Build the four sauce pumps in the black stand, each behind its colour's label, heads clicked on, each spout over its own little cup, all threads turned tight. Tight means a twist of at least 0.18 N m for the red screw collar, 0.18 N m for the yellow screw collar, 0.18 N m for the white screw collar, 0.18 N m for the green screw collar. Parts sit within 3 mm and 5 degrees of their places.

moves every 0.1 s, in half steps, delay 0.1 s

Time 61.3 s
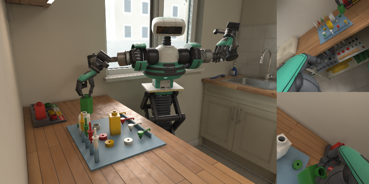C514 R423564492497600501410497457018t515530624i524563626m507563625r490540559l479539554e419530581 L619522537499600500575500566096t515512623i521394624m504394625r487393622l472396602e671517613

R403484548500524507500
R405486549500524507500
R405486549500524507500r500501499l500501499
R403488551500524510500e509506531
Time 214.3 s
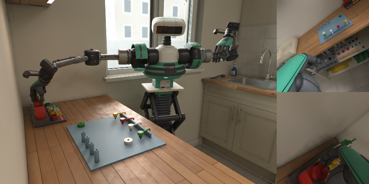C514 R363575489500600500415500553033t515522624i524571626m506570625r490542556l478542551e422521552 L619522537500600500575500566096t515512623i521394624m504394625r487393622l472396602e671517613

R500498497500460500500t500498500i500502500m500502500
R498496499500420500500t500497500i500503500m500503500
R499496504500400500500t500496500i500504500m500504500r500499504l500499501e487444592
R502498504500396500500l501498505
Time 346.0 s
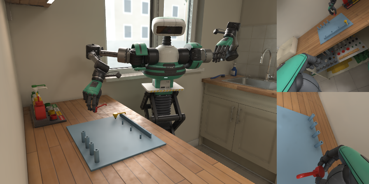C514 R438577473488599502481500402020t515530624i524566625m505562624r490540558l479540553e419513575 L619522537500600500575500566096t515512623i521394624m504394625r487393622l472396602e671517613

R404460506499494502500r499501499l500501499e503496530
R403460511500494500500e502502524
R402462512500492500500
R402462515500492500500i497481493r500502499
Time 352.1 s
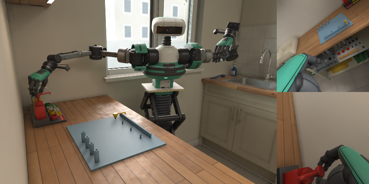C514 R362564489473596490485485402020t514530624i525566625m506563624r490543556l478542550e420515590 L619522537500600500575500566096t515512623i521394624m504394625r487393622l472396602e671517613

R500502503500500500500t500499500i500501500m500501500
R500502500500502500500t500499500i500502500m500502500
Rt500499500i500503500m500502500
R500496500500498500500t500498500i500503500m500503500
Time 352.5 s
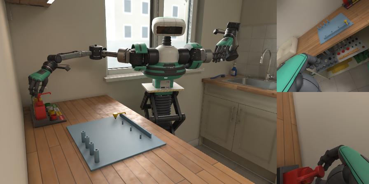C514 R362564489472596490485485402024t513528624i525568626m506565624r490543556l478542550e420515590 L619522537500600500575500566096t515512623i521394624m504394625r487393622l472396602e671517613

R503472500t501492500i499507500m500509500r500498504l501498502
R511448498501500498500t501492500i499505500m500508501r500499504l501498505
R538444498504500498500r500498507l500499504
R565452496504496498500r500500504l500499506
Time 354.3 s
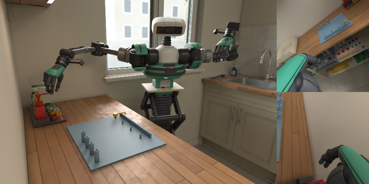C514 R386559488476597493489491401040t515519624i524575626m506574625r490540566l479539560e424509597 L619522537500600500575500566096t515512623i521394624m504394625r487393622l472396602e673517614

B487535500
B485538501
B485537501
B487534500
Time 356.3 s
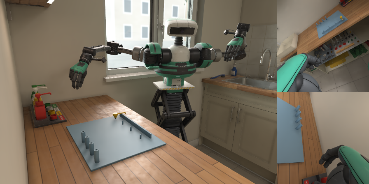C514 R414555503476597493489490401040t515519624i524575626m506574625r490540566l479539560e447507613 L643522553500600500575500566096t515512623i521394624m504394625r487393622l472396602e696517630

R585544485504494495500
R584552487504494495500
R583554489506494495500
R582558493506494495500
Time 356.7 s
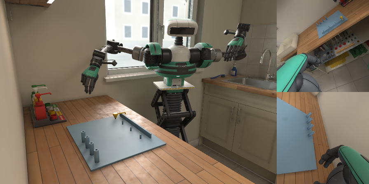C514 R432563501479598495493494400040t515519624i524575626m506574625r490540566l479539560e447505611 L643522553500600500575500566096t515512623i521394624m504394625r487393622l472396602e696517630

R578560495504494495500e493512480
R577562497504494495500
R573562501505494496500
R570562506505496496500
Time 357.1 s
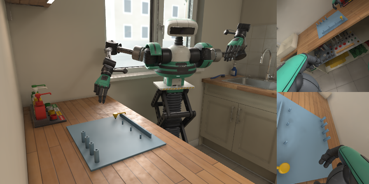C514 R450576500482598498497498400040t515519624i524575626m506574625r490540566l479539560e445507606 L644522553500600500575500566096t515512623i521394624m504394625r487393622l472396602e696517630

R557554510502498497500
R543542512501498498500
R523524509
hold
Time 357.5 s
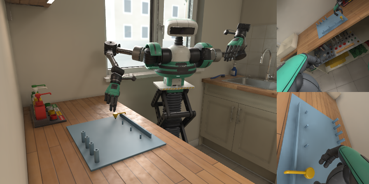C514 R462588502484599500499500400040t515519624i524575626m506574625r490540566l479539560e444509601 L643522553500600500575500566096t515512623i521394624m504394625r487393622l472396602e696517630

hold
hold
R501516498
R502532497
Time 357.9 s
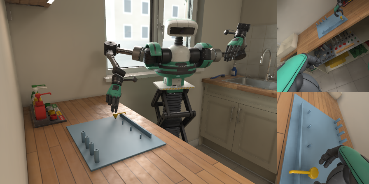C514 R463589502484599500500500400040t515519624i524575626m506574625r490540566l479539560e444509601 L643522553500600500575500566096t515512623i521394624m504394625r487393622l472396602e696517630

R501536496
R500530497
R500516500
hold
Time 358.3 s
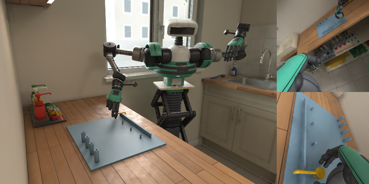C514 R463596501484599500500500400040t515519624i524575626m506574625r490540566l479539560e444511598 L643522553500600500575500566096t515512623i521394624m504394625r487393622l472396602e696517630

hold
hold
R500500500t500502501i500496500m500497500
R500500500500498500500t500508501i500491500m500491500
R500500500500500500500t500511500i500487500m500488500
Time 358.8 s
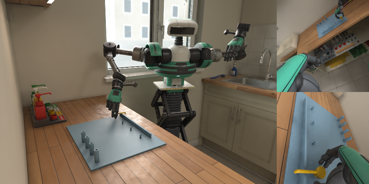C514 R463597502484599500500500400038t515520624i524573626m506573625r490540566l479539560e444511597 L643522553500600500575500566096t515512623i521394624m504394625r487393622l472396602e696517630

R500496500498504499500t500506500i500497500m500495500
R497478500498502499500t501510497i499495498m500496498r500500499l500500499
R488460503501498498500t502522493i498489496m500492496r500500497l500500497e504492525
R464462508501498488500t503529489i498484495m500487494
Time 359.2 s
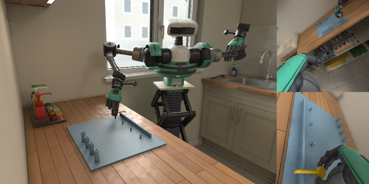C514 R463593502485599500499500400022t515528624i524566625m506565625r490540566l479539559e444510598 L643522553500600500575500566096t515512623i521394624m504394625r487393622l472396602e696517630

R445476511501498478500t502522492i498487496m500490496r500500497l501500497
R439490512500498480500t503525491i498485495m499489495r500500497l501501498
R449500509499498484500t504528489i497484494m499487494r500500497l501501498
R469504505t504531487i497482494m499486494r500500497l500500498
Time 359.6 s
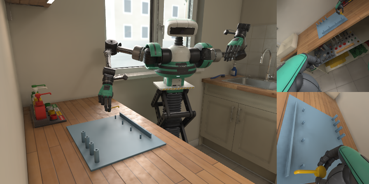C514 R452589504497600500501500400020t515530624i524565625m506564624r490540562l479540555e445506604 L643522554500600500575500566096t515512623i521394624m504394625r487393622l472396602e696517630

R490500500500500497500t504528489i497484495m500488495r500500497l500500498
Rt503525491i498486496m500489496l500500498
Rt503521493i498487496m500491497r500501497l500501498
Rl500501498
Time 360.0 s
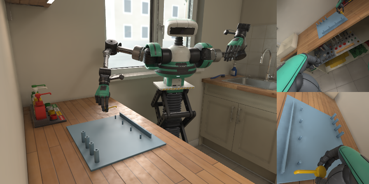C514 R450590504500600500501500400020t515530624i524565625m506564624r490540558l479540553e446506605 L644522553500600500575500566096t515512623i521394624m504394625r487393622l472396602e696517630

hold
Rm500490496r499501499l500501499 B501496500
B506485500
B511471499
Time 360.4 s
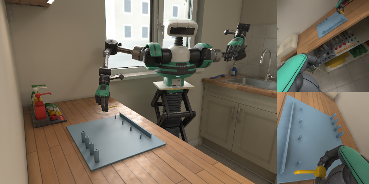C514 R450589504500600500501500400020t515529624i525565625m506564625r490541556l478542551e445506605 L643522553499600500575501566096t515512623i521394624m504394625r487393622l472396602e695517630

Rr500502499 B515459498
B517453498
B517455499
B514463499
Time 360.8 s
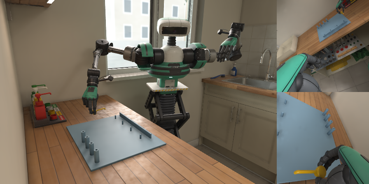C514 R432590493500600500501500400020t515529624i525565625m506564625r490543556l478542551e431506596 L625522541500600500575500566096t515512623i521394624m504394625r487393622l472396602e681517620

B509476499
hold
hold
hold
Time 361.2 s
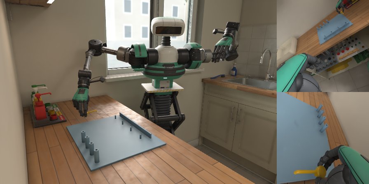C514 R425590488500600500501500400020t515529624i525565625m506564625r490543556l478542551e421506589 L618522536500600500575500566096t515512623i521394624m504394625r487393622l472396602e671517613

hold
hold
hold
hold
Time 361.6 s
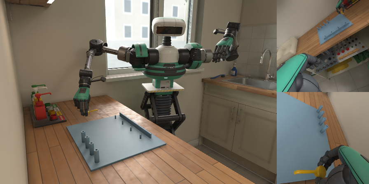C514 R425590489500600500501500400020t515529624i525565625m506564625r490543556l478542551e421506590 L618522536500600500575500566096t515512623i521394624m504394625r487393622l472396602e672517613

hold
hold
hold
R488474503
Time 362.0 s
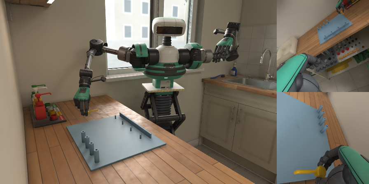C514 R425590489500600500500500400020t515529624i525565625m506564625r490543556l478542551e421506590 L619522537500600500575500566096t515512623i521394624m504394625r487393622l472396602e672517613

R471446509
R453432517500498503500t504521493
R441430524499498504500
R430434525501498506500
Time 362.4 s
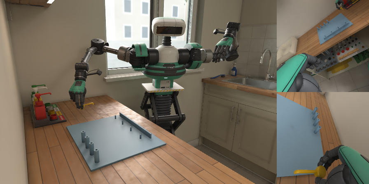C514 R418579491498600500501500400020t515529624i525565625m506564625r490543556l478542551e423505594 L619522537500600500575500566096t515512623i521394624m504394625r487393622l472396602e672517613

R422440525501496506500
R420446525501496506500m499491496
R417450526501496506500
R417452526500496507500
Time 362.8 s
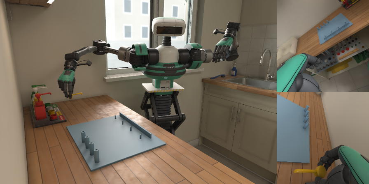C514 R401566497494600500504500400020t516529624i524565625m506563624r490543556l478542551e424506600 L619522537500600500575500566096t515512623i521394624m504394625r487393622l472396602e672517613

R415454525500498507500
R412458525501498506500
R412462522501496506500t503523492i497485495
R409468520500496507500t503526490i497484494m500489496
